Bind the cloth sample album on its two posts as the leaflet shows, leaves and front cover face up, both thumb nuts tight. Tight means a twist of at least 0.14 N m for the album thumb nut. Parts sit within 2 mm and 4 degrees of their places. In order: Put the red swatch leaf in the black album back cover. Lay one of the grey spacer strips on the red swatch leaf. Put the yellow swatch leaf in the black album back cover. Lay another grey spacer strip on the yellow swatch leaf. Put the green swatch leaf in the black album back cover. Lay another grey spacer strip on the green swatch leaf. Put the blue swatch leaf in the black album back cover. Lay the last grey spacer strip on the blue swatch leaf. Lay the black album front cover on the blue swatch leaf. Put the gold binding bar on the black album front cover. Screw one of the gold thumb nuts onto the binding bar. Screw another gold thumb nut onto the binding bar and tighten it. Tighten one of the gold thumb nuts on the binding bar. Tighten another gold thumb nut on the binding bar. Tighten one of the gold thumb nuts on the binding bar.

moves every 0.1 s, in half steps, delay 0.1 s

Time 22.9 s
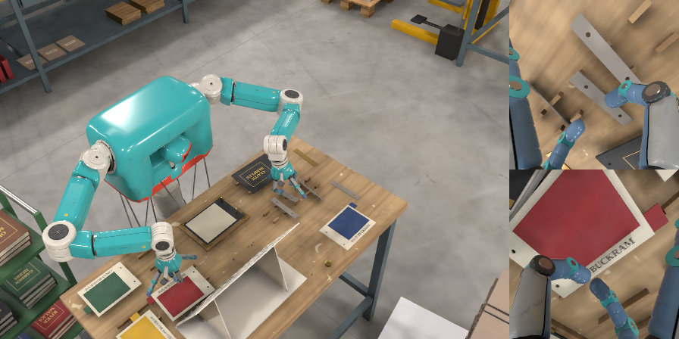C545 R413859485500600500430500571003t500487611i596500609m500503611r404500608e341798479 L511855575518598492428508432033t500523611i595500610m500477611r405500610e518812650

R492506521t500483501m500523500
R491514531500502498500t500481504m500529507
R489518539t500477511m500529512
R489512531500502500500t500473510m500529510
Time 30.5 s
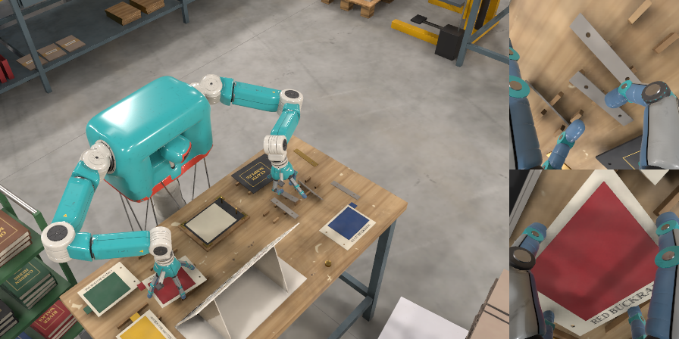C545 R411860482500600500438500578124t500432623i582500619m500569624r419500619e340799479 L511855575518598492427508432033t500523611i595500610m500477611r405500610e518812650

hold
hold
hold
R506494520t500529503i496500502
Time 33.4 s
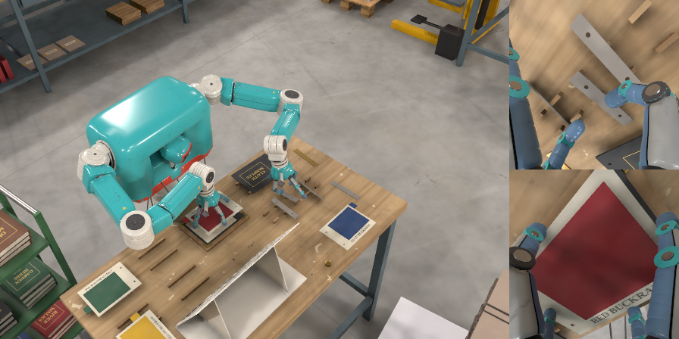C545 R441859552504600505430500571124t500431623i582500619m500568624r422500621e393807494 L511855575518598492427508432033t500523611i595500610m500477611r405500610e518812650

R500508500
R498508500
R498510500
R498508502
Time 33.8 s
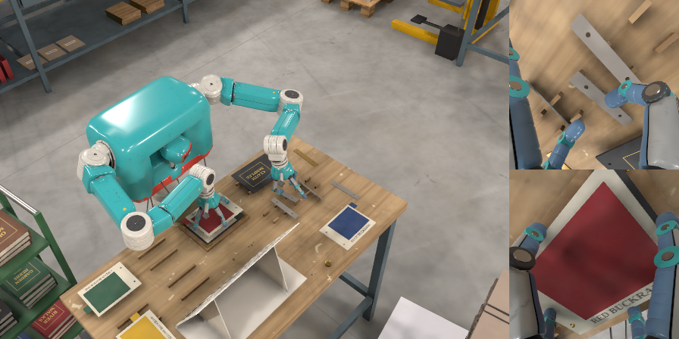C545 R441862552505600505430500571124t500431623i582500619m500569624r422500621e393808494 L511855575518598492427508432033t500523611i595500610m500477611r405500610e518812650

R498504502
hold
hold
hold
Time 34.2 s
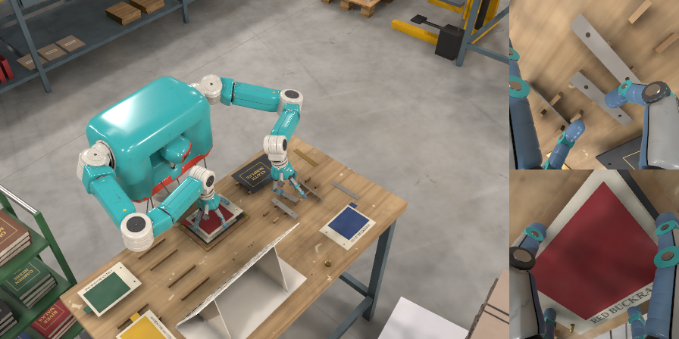C545 R441863553505600505430500571124t500431623i582500619m500568624r422500621e392809494 L511855575518598492427508432033t500523611i595500610m500477611r405500610e518812650

R498502500t500527503i495500502m500463502 L505514508503500508500
R500508500t500521504m500470504 L511534513503500516500
R500516502t500517504m500476504 L515552513503500518500
R500518502t500512503i496500502m500484504 L513556509501500514500
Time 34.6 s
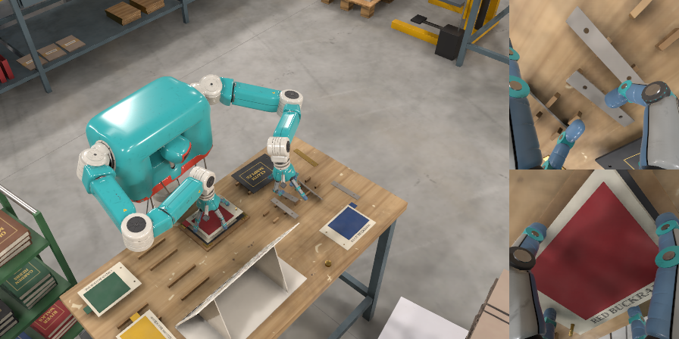C545 R441865552505600505430500571124t500431623i581500619m500569624r422500621e392810494 L512859577513599494427505432033t500523611i595500610m500477611r405500610e517814651

R498514502t500504501i499500501m500495502r501500500 L506546505
R498506502t500500499i501500500m500501500r499500500 L502530502500500502500t500496500m500504500
R498500502t500498500i499500500m500501500r499500500 L500516500t500495500m500505500
Rt500498500i499500501 L500508500m500505500
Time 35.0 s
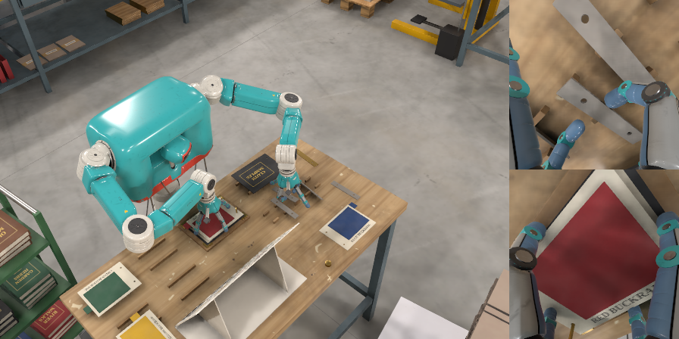C545 R441868552505600505430500571126t500430623i582500618m500571623r422500621e392812495 L514869578506600495427501432032t500523611i595500610m500477611r405500610e517819653

R498496500 L500502500t500496500m500505500
R498488500t500499500 Lt500497500m500505500
R500468500498500502500i499500500 Lt500496500m500505500
R502444502494500504500t500499500i503500498r496500498 Lt500498500m500503500
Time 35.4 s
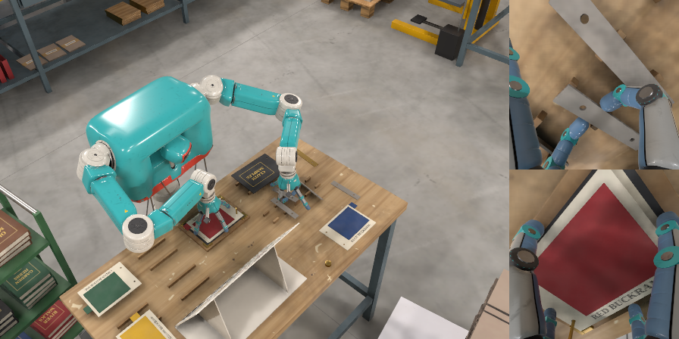C545 R441867552504600505430500571126t500428623i582500619m500571623r422500621e392811495 L514871578506600495427501432021t500517611i595500610m500483611r405500610e516820653

R512426505492500505500i509500494m500501500r490500494 L498496502t500499498i501500499m500503497r499500499
R523422506494500504500i511500493r487500491 Lt500497497i498500502m500506495r502500502
R520442504i510500493m500501500r488500491 Li495500504r505500504
R512468503i507500495r491500493 Lt500496498i494500505m500506497r506500505
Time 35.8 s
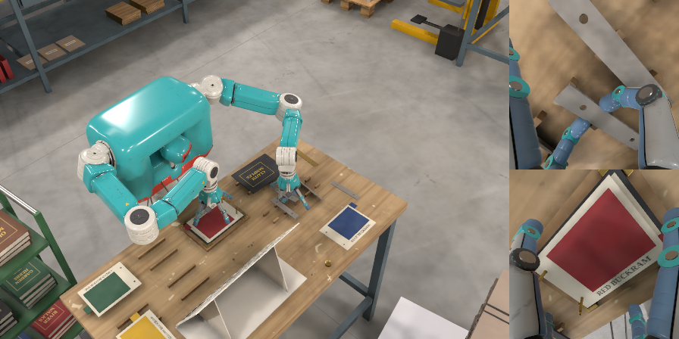C545 R444854553501600500430500571126t500427623i589500615m500572623r414500616e397802497 L514871578506600495427501432018t500517611i594500610m500485611r406500610e516820653

R504486502r494500495 L498492500i494500504m500505498r506500504
Ri502500498 L498482502i495500504r505500504
Ri502500498 L500464502502500504500i496500503r504500503
Ri503500497r499500499 L500450500505500508500i496500503r504500503
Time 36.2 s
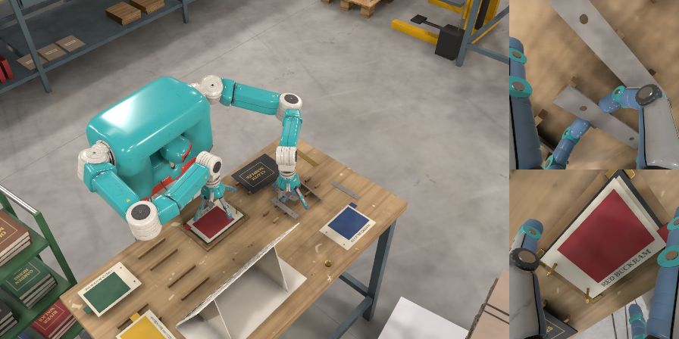C545 R445850553500600500430500571126t500427623i594500611m500572623r405500609e398800498 L514870578506600495427501432018t500516611i587500616m500485611r413500616e516819653

L500448498507500507500i499500501r501500501
L498458500507500507500
Ri502500498 L498474500
L498488502502500502500
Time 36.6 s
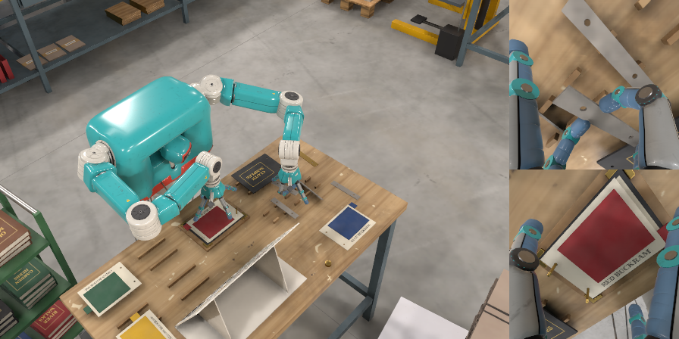C545 R445850553501600500430500571126t500427623i594500611m500572623r404500608e398800498 L514861578501600499427500432018t500516611i585500617m500485611r415500617e517814650

hold
hold
R491496485500508502500 L482492498
R479494464500518502500i502500498 L459488493502500502500
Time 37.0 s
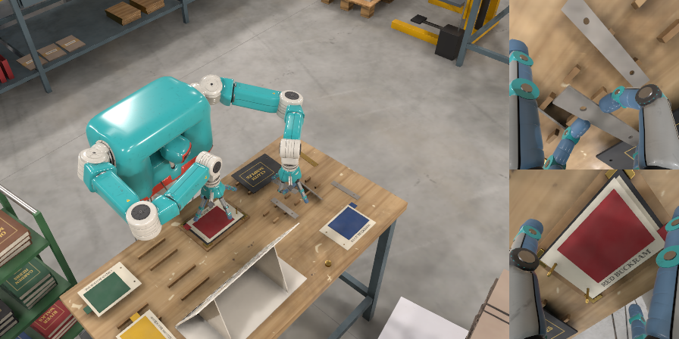C545 R445850553501600500430500571126t500427623i593500611m500572623r404500608e398800498 L514860578500600500427500432018t500516611i585500617m500485611r415500617e517814650

R462494433502528500500 L427482486504500506500e498486470
R450492408502538502500 L400476480507500507500e496478456
R443492392502546502500i502500498 L382472478509500507500e493470444
R440494387500550502500 L376472478509498509500e486476433
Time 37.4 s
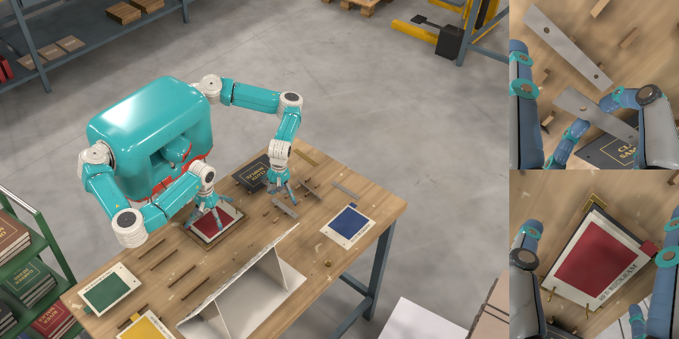C545 R439850540499600501445499583126t500427623i593500612m500572623r404500608e386800489 L499857575496600503427499432018t500516611i585500617m500485611r415500617e517811644

R438494385500550502500i502500498 L376470476509498509500e480474425
R438494385500550504500i504500496 L378472478509500509500e476472426
R440494385502550504500 L394476481507500509500e474478434
R440494385500550504500 L414480485505500508500
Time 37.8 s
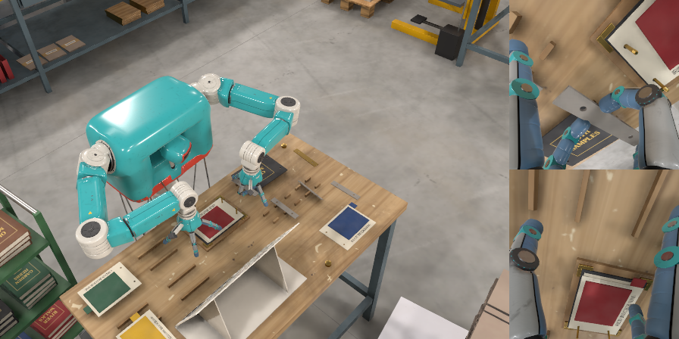C545 R426849515498600502479497598126t500427623i591500613m500572623r404500608e362798480 L473851570490599510427499431018t500516611i585500617m500485611r415500617e513805629

R440494387500550504500 L447486490
R439492389500552504500 L476490496502500502500
R437492389500552504500 L492494501
R435494389500552504500e436480507
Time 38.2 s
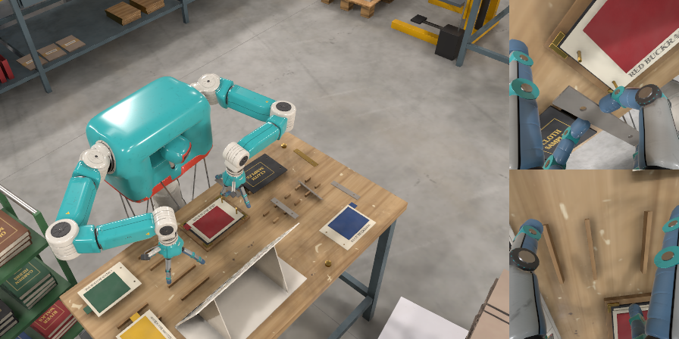C545 R413848490497600505517496598126t500427623i592500612m500572623r404500608e343795479 L460849568487598512427499431018t500516611i585500617m500485611r415500617e509804621

R436496387500552504500e452482508
R442496386500550506500e470488506
R458502383500542506500
R476504380500534506500 L500494500
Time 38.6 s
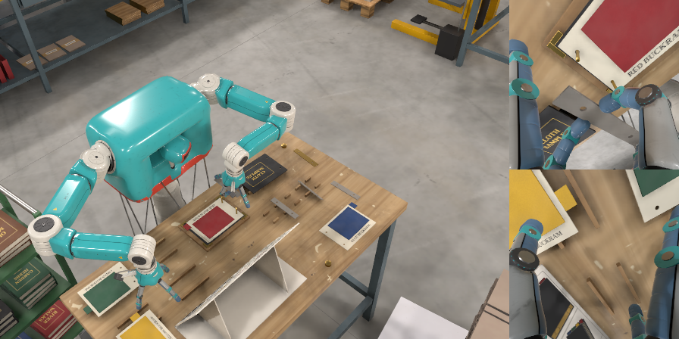C545 R399848466495600507553497584126t500427623i592500612m500572623r404500608e332792481 L460849568486598513427499431018t500516611i585500617m500485611r415500617e509804621

R491510388500526504500
R500512406498520502500
R505510437498512502500
R503504468498506502500
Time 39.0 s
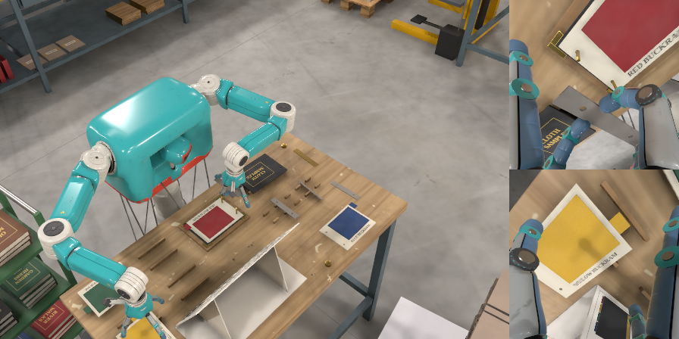C545 R396851442494599509570498571126t500427623i592500612m500572623r404500608e340796479 L460849568486598512427499431018t500516611i585500617m500485611r415500617e509804620

R503498490
hold
hold
hold
